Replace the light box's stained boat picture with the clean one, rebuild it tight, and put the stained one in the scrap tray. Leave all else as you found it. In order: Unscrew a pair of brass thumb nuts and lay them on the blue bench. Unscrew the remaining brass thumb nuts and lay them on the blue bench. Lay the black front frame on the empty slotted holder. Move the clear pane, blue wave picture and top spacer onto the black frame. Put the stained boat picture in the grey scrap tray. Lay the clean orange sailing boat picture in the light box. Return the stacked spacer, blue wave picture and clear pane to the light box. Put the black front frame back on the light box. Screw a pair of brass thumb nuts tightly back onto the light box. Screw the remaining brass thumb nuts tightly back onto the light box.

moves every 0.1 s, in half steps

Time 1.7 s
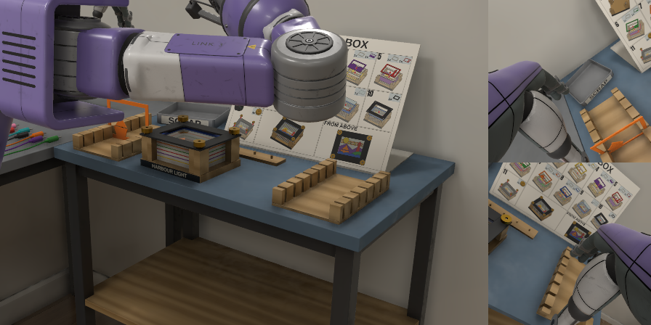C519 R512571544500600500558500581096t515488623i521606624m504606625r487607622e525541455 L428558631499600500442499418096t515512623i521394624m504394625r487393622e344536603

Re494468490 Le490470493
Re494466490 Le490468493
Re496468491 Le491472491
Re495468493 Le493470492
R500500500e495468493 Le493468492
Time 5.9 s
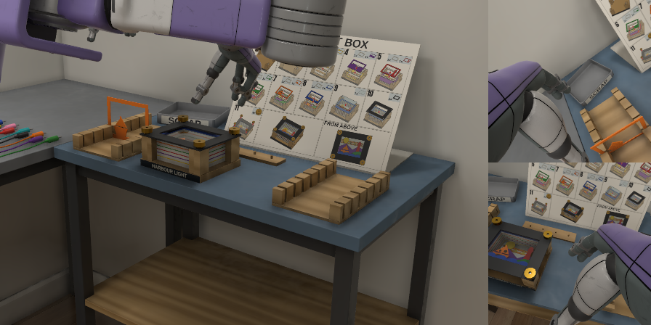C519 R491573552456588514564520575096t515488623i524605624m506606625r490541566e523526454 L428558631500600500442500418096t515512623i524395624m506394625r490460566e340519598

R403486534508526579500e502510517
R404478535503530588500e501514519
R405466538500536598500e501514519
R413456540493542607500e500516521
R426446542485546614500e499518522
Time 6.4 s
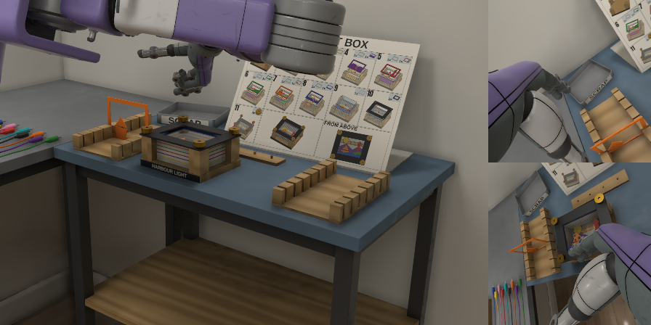C519 R465562563412526539545570555096t515488623i524605624m506606625r490541566e523529460 L428558631500600500442499418096t515512623i524395624m506394625r490460566e340519598

R444440545477548619500e499518524
R463438553471550627500e498520526
R488440557465552631500e498522526
R511442560462552636500e497522528
R532448564459552646500
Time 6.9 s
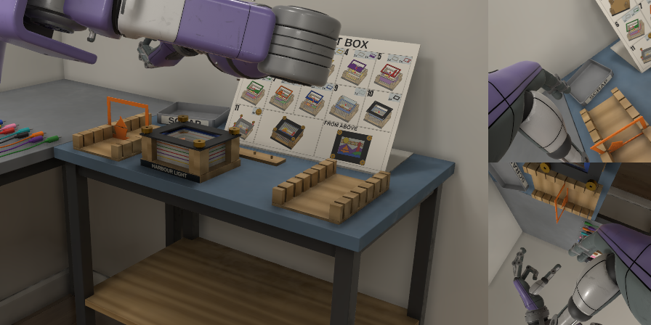C519 R462543580458455579458586527096t515488623i524605624m506606625r490541566e523535467 L428558631500600500442499418096t515512623i524395624m506394625r490460566e340519598

R553452567459552650500
R567466565462552652500e494520537
R576482556465552647500e492518536
R578502546469552644500e491518538
R571522533473550637500e491516538
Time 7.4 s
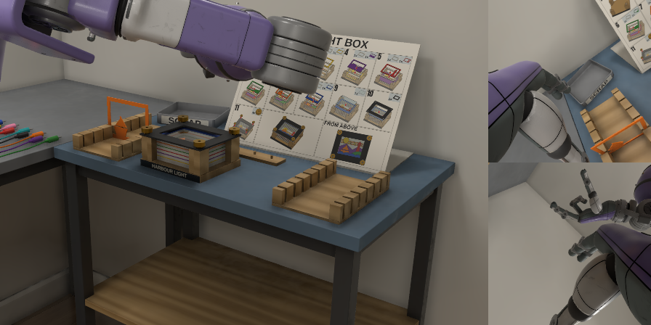C519 R484540595549492587413493548096t515488623i524605624m506606625r490541566e521539477 L428558631500600500442499418096t515512623i524395624m506394625r490460566e340519598

R559540520475550629500e489518537
R547554509475552625500e489514537
R531566496476554614500e489512537
R518568487475554602500e488510535
R506570476474554592500e488510532
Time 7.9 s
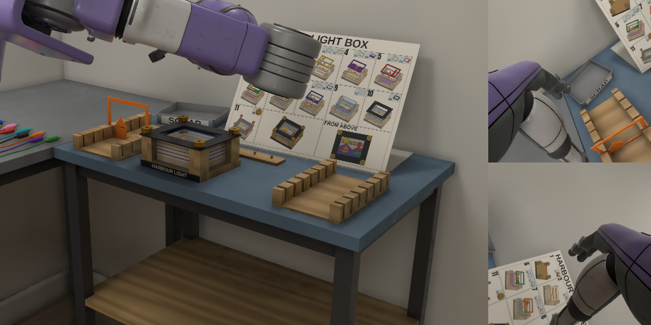C519 R493559593551569552486447584096t515488623i524605624m506606625r490541566e518543486 L428558631500600500442500418096t515512623i524395624m506394625r490460566e340519598

R495570466475554582500e489510530
R487566461474550570500e489510528
R482558457473550560500e489508526
R480546456474544549500e488506523
R478542457477540540500e490508519
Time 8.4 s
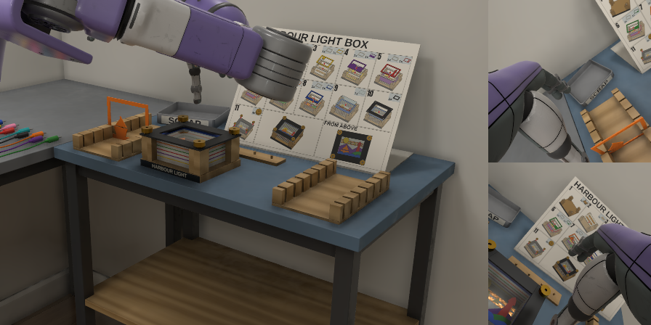C519 R488576581517597517549477584096t515488623i524605624m506606625r490541566e516546493 L428558631500600500442500418096t515512623i524395624m506394625r490460566e340519598

R479536459477536531500e491508518
R482524466481530524500e492504516
R485516472484522517500e494502511
R490514476487516511500e495504509
R494508486492510507500e497502505
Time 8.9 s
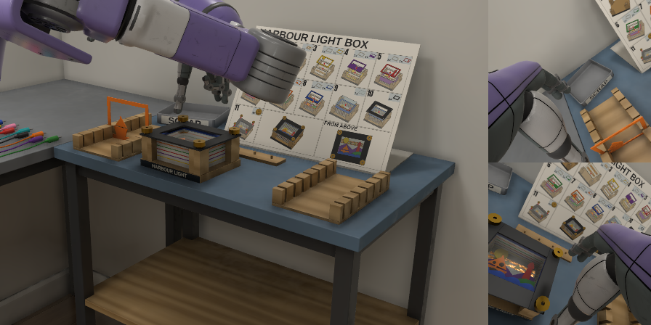C519 R483582572501600501569499573096t515488623i524605624m506606625r490541566e514547496 L428558631500600500442499418096t515512623i524395624m506394625r490460566e340519598

R497504494
R498500499499502502500
R500500500
hold
Ri500498501 Li500502501
R500506500t500506501i500491501m500494500 L505506498500506500500t500494501i500509501m500506500
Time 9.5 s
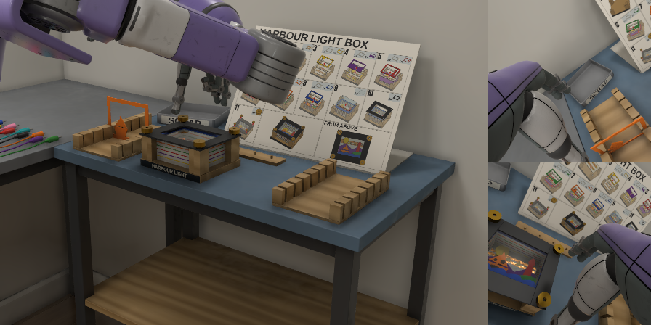C519 R483582572500600500570500572096t515488623i524605624m506606625r490541566e513547496 L428558631500600500442499418096t515512623i524395624m506394625r490460566e340519598

R502516501t500511501i500486501m500488500 L516514495500516500500t500489501i500515501m500512500
R502534501500498500500t500511501i500488500m500488500 L535530489500532500500t500489501m500512500
R502552501t500513500i500490499m500488500 L554546483500548500500t500487500i500510499m500512500
R500554500t500513500i500489500m500488500 L566556478500558500500t500487500i500511500m500512500
R500538500t500513500i500488500m500488500 L569558477501562498500t500487500i500512500m500512500
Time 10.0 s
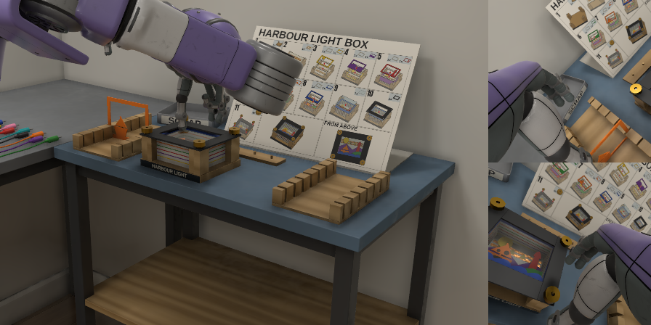C519 R483591572500600500569500572068t515505624i524586625m506589625r490541566e512552494 L439567627499600500419499441068t515495624i524414625m506411625r490460566e345523600

R500524500t500513500i500487500m500488500 L571562477501566498500t500487500i500513500m500512500
Rt500511500i500489500m500488500 L573562478501566498500t500489500i500511500m500512500
Rt500510500i500495500m501490500 L573562478500566500500t500490500i500505500m500510500
Rt500502500i500497500m501495500 L572562479500566500500t500498500i500503500m500505500
Rt500502500m500497500 L570560478501566498500t500498500m500503500
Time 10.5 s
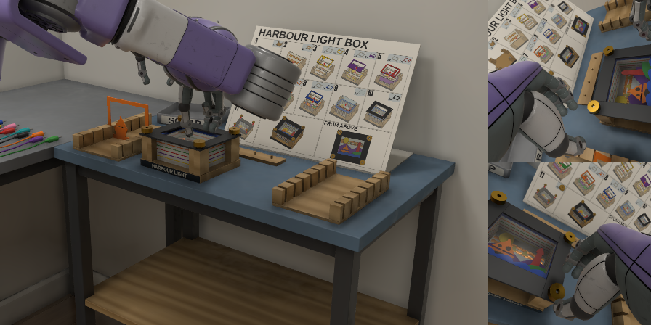C519 R483594572500600500569500572037t515520624i524573625m507573625r490541566e512553494 L458583621499600499400499498037t515480624i524428625m506427625r490460566e363532602

Rt500503499i500497499m500498499 L568556479503562499500t500497499i500503499m500502499
Rt501515497i499492499m499492498r500500497 L554546483503550499500t501485497i499508499m500508498r500500498
Rt500503500i500499500m500498500r500500499 L541536488501538498500t500497500i500501500m500501500r500499500
Rt501511498i499495499m500495499r500500498 L521520495501522498500t501489498i499505499m500505499r500500498
R498500499t499493502i500504501m500504501r500500502 L508508498t499507502i500495501m500496501r500500501
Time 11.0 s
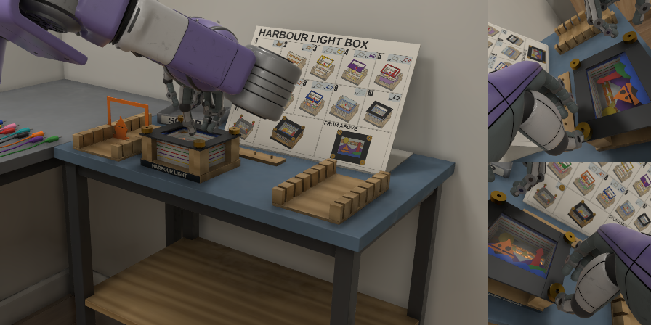C519 R483594572500600500569500572025t515528623i523568625m506568625r490541565e512553494 L471594617500600499407501537025t515472623i523433625m506432625r490459565e383539599

L500500500
hold
Rt500497500 Lt500503500
hold
hold
L499500502
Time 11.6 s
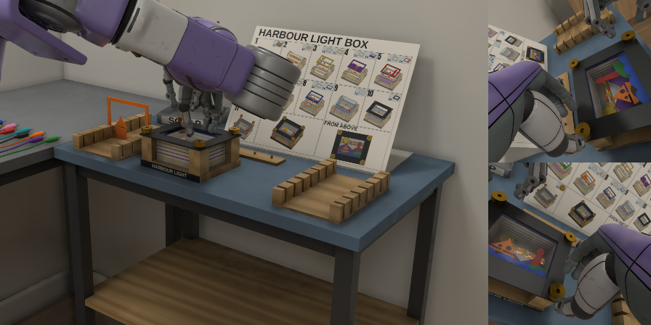C519 R483594572500600500569500572033t515523624i523571626m506571625r490541566e512553493 L471594617500600500407500538034t515477624i523429626m506429625r490460566e383539599

hold
hold
L500502500
L500508500
R500502500 L498516499
R500512500 L498522499e500502500
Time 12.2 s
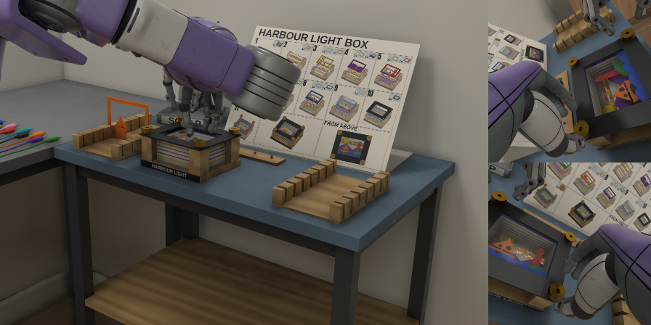C519 R483594572500600500569500572033t515522624i523571626m506571625r490541566e512553493 L470596617500600500407500538034t515478624i523429626m506429625r490460566e383540599

R498524499 L499524502e503504499
R498528499e498506499 L499520502
R499528502t500503500i500496500m500498500 L500518500t500497500i500504500m500502500
R502516501t500505500i500494500m500492500 L500510500t500495500i500506500m500508500
Rt500505500m500493500 Lt500495500i500506500m500510500
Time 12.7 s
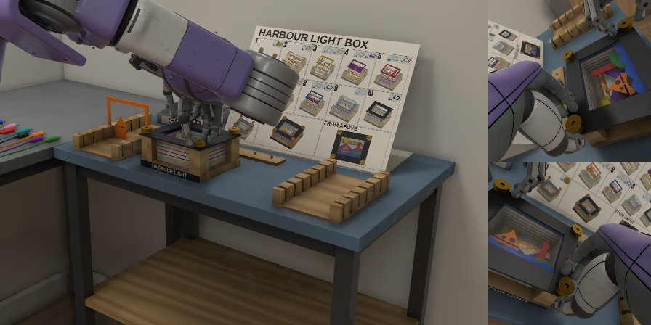C519 R483600572500600500569500572029t515525624i523568626m506569625r490541566e511555493 L470600617500600500407500538029t515475624i523432626m506431625r490460566e383542598

Rt500504500i500494500 Lt500496500i500506500m500505500
Rt500504500m500496500 Lt500496500i500505500m500503500
Rt500504500 Lt500496500m501500500
Rt500500499m501500500 Lt500496499i500503499m500503499
Rt501511497i499493498m500495498r500500498 Lt501485495i499508497m500508497r500500498
Rt502522492i498487495m500490495r500500497 Lt503474490i498513495m499513494r500500497
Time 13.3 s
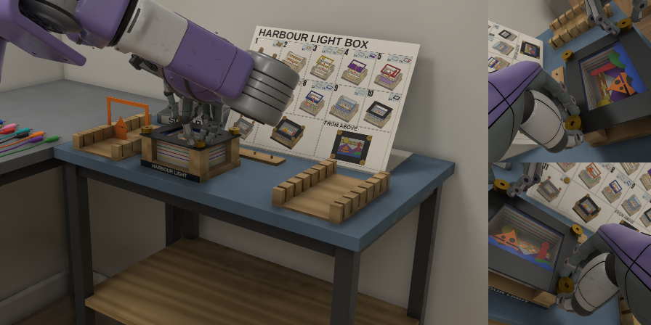C519 R483600572500600500569500572019t515529624i524563626m507563625r490541566e511555493 L470601617500600500407500538018t515471624i524438625m506438625r490460565e383542598

Rt503529489i498484494m499486494 Lt503472489i498514495m499514494
R500500500500498500500m499487494r500500497 L500498500500498500500t503471489i498515495m499515494r500500497
R500500500501486498500t503528489i498484494m499486494r500500497 L500498500500486500500m500514494r500500497
R500500500500470500500 L500498500500468500500t503473489
R500500500500448500500t502527489i497485494m500487494r500500497 L501500498500448500500t502477491i497512496m500510495r500500497
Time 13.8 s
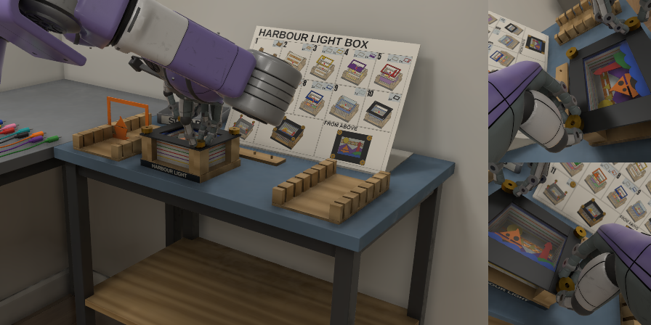C519 R483601572500600500561500579015t515531624i525561625m506562625r490541561e513554491 L470601617500600500404500527015t515469624i525440625m506439625r490460561e380542599

R500500500500430500500t502524491i497488496m500489495 L501500498500432500500t502484495i497508497m500507497
R500500500500424500500t502521493i497489497m499490496r500501497e529460459 L501500498498426499500t501492498i498504499m500504499r500499497
R500500500499422502500t502520493i498490496m499491496r500501497 L501500498498422499500t502492498m501503499
R498500499499422502500t501517495i498490497m499492497e522450480 L501500498497420501500t502492498r500499498
R499502497500422500500t501516495i499491497m500493497r500501498 L501500498498420499500t503493498r500499499e508520493
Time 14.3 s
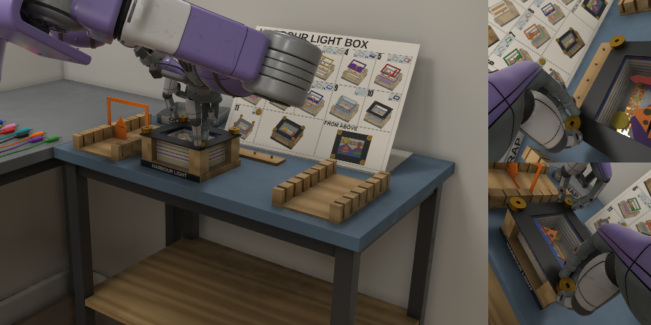C519 R483600572500600499498501600016t515531624i524561625m506562625r490542557e519544482 L470601617500600500407500462017t514470624i524439626m506438626r490459557e374539600

R501502498500418500500m500492497 L501500498500418500500t503491498m500505498r500499499
R501502498499420502500r500501499 L501500498500418500500t504489497i499506498m500506497r500498499
R500500500499418502500t501518494i498490496m500491496 L501500498500416500500t504486496i498507497m500508497
R500500500500416500500t502521493i498489496m500490496 L501500498500416500500t504485495i498508497e559516484
R500500500500412500500i498488496 L503500499497412501500t504483495i498509497m500508496
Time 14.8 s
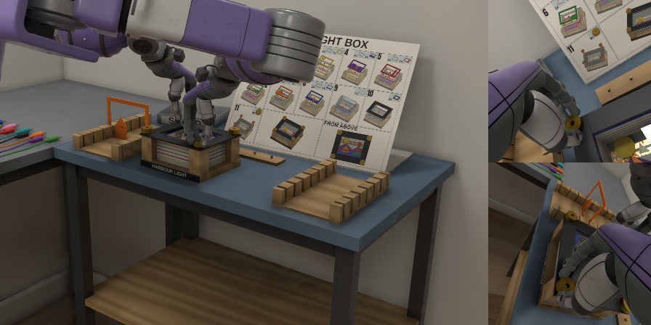C519 R483600572501600499431501572016t515531624i524561625m506562625r490543556e520538487 L470601617501600500458501409016t514470624i524439625m506439625r490457556e383546597

R500500500500404500500t502524491m500489495 L502500501497404501500t504480493i498511496m499510495
R500500500500392500500i497487496 L502500501499392502500t504479493m499510495e600512460
R498500499501420503500t502522492i497488496m499489495 L501500498499418502500
R498500499499464502500 L501500498499464502500t505477492m500510496
Rt502520493i498489496m499490496
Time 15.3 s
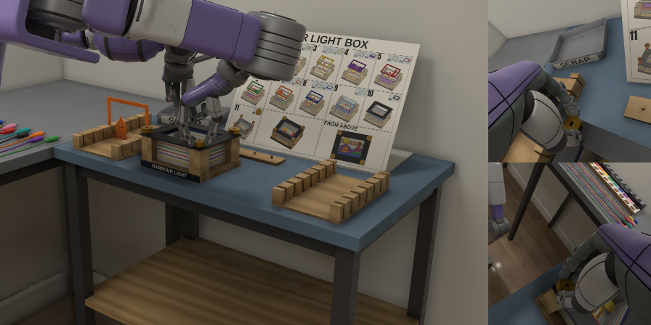C519 R483600572499600500401499511016t515531624i524561626m506562625r490543556e514540501 L470600617501600500526500403015t513470624i524440625m505439625r490456556e401548590

R498500499501500498500t502519494i498490497m500491497
Rt501518494i499491497m500492497 L501500498t506478493
Rt501517495
Rt501514496i499493497m500494497 Lt505483495i498508498m500508497
Rt500506499i499497499m500497499 Lt502493498i499504499m500504499
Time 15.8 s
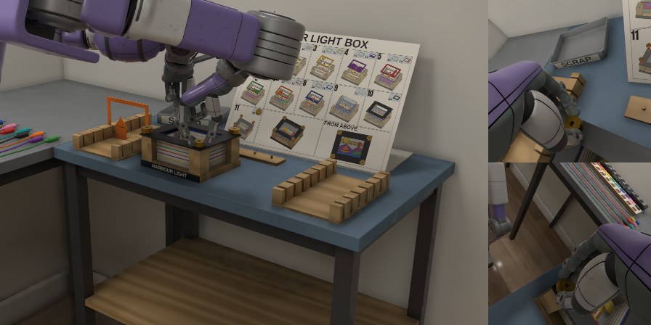C519 R483600572500600500401500511016t515530624i524560625m506562625r490543556e514540501 L470600617501600500526500404015t515470624i524439625m505439625r490456556e401548590

Rt500500499i499501500m500501500 Lt499500500i500500499m500499500
Rt500499499i500502500 Lt499501500i500499500m500499500
Rt500499500i500502500m500502500 Lt500502500i500499500m500498500
Rt501499500i500503500m500503500 Lt500502500i500498500m500498500
Rt501498500i500504500m500504500 Lt500503500i500498500m500497500
Ri500503500m500503500 Lt500501500i500497500
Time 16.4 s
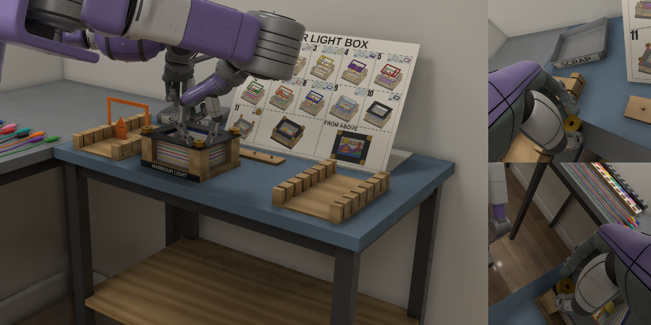C519 R483600572500600500401500511023t515527624i524564625m506565625r490543556e514540501 L470600617500600500526500404022t514473624i524436625m505435625r490456556e401548590

Rt500499500i500504500r500499502 Li500499500
Ri500502500r500499505 Lt501500500i500498500m500499500r500501502
R502500501500502500500t499501500r500499506 L500500500500502500500m501499500r500502506
R502502501500540500500r500499506 L500500500500540500500i500498500r500503506
R502502501500586500500r500499505e530490430 L499500502502586501500t501500500m501499500r500502507
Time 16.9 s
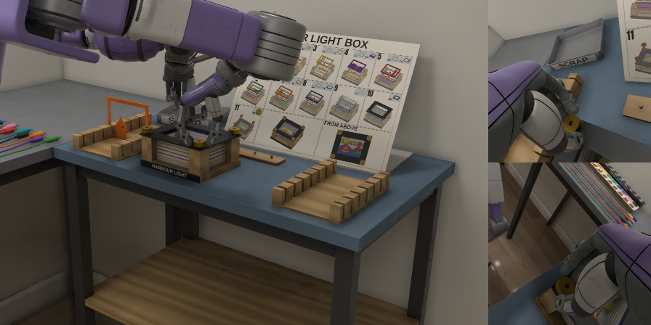C519 R483601572500600500402500521026t515526624i524567625m506567625r490541562e515541499 L471600617500600500516500401025t514474624i524434625m506433625r490459560e399548591

R499500497500604500500r500499504 L496500500502604501500r500501505
R498496499502596501500 L496498498500596500500e418482531
R499500502502586501500 L498502499498588499500
R499500502500582500500e504512462 L499500502500584500500r500500501
R497500501500584500500e492548464 L499498502501584498500
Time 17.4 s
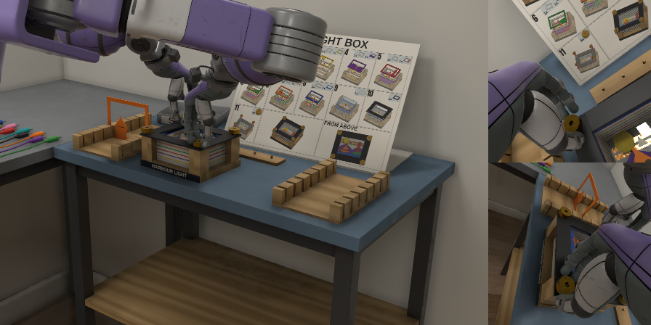C519 R483601572501600499452501588026t515526624i524567625m506567625r490540566e520538484 L470601617499600500436500423026t515473624i524433625m506433625r490460565e379544598

R499498502502582501500e478574473 L500498500499582497500e465468515
R502500501502582501500e473574486 L497502501498582499500
R504500502500580500500 L498498504500578500500
R504500502501578498500i500498500m500499500 L500498504500576500500t500499500i500501500m500502500
R502500501501578498500t500504500i500495500m500495500 L500498504500574500500t500496500i500505500m500505500
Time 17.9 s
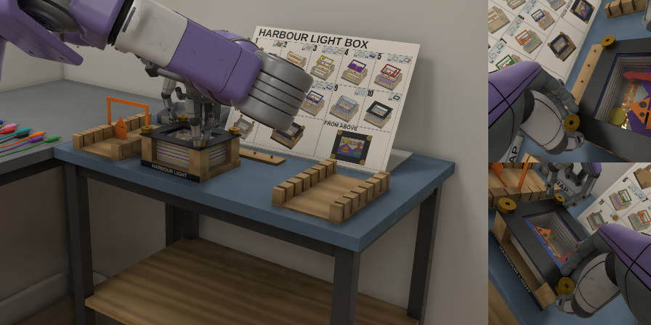C519 R483600572500600500523500597026t515526624i524567625m506567625r490540566e514554482 L470601617499600500401499485025t515473624i524433625m506433625r490460566e375538601

R500500500500578500500 L501500503501576498500m500505500
R500502500498574499500i500496500m500496500 L500500500501574498500t500496500i500504500m500504500
R500502500498552499500t501501500i500499500m500500499 L501500498501554498500t500499500i500501500m500501500
Rt502505499i499498499m500499499r500500499 L501500498500522500500t500495499i499503499m500502499r500500499
R500500500498478499500t503510497i499496498m500497498r500500497e515484490 L500500500499478502500t501490497i499505498m500503498r500500497
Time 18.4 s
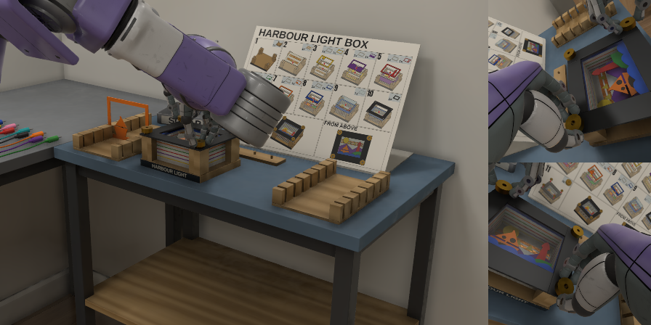C519 R483600572500600501567500574020t513528624i524562625m506562624r490540566e508562490 L470600617500600500406500535019t515471624i524436626m506438625r490460566e382541599

R499500502498440499500 L499500502499440502500t501491497i499504498
R500500500498420499500t502511497i500495499m500496499r500500497 L498500499500422500500t501493498i499503499m500502499r500500497
R500500500500418500500m500497500r500500497 L499500497499420497500t501493498i499504499m500503499r500500497e462508503
R499500502500422500500t500510498 L502500496499422497500t501492498i499505499e479540489
R500500500499422502500r500500497e526452485 L503498499498422499500r500500497e496564478
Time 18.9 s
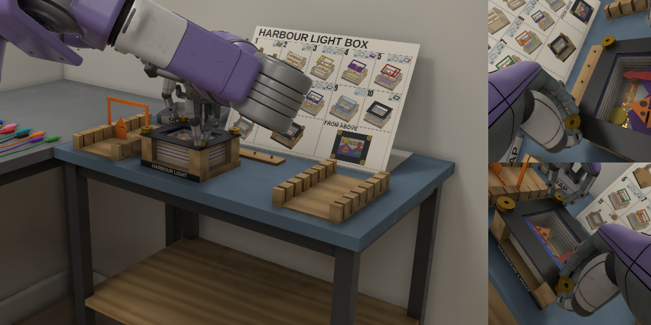C519 R483600572501600500509500600017t515529624i524562625m506561624r490540561e515553481 L470601617500600500404500473017t514469624i523437625m506438625r490460561e373542599

R500502500499418502500r500501497 L503498499500416500500t503491498m500504499r500499497e513572471
R500502500501412503500 L502498501500410500500t503490498i499505499m499505499
R500500500502410501500 L502498501500408500500r500499497
R500500500500406500500r500501498 L502500501500406500500
R500502500498408499500t500509498 L500500500500406500500r500499498
